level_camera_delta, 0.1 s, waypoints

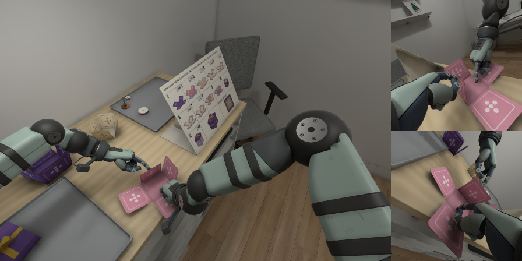R -74 605 260, 0 100 1, -62 -1 79, 0, tips 28 66 79, 24 93 102, 5 34 54, -8 31 49. L -207 546 325, 27 90 -34, -86 6 -51, 0, tips 28 -65 79, 24 -92 102, 4 -34 54, -8 -31 50. Base. Camera 612, 0 72 70, 100 0 0

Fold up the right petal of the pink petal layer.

R501498499500501500500t500500500i500497501m500499500r500500501 L530542463500500500500t500500501i500501500m500500500r500500500 B500500500
